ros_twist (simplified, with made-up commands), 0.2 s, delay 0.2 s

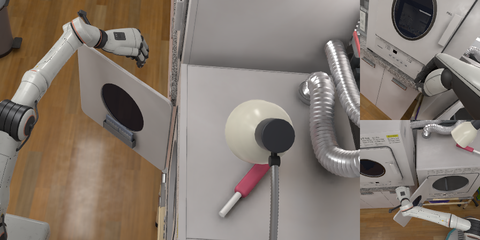R 312 804 1025, 21 32 -93, 88 35 32, 0, tips 21 58 176, 30 74 178, 6 72 178, -18 74 173, -39 77 155. Camera 637 -673 2492, -5 64 -77, 98 19 9

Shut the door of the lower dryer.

twist: {linear: {x: -0.064, y: -0.109, z: -0.029}, angular: {x: -0.04, y: 0.02, z: -0.04}}
gripper: {position: 0.001}
thumb: {thumb_x: 0.000, thumb_y: 0.000, thumb_z: 0.000}
index: {index_x: 0.000, index_y: 0.000, index_z: 0.000}
middle: {middle_x: 0.000, middle_y: 0.000, middle_z: 0.000}
ring: {ring_x: 0.000, ring_y: 0.000, ring_z: 0.000}
little: {little_x: 0.000, little_y: 0.000, little_z: 0.000}
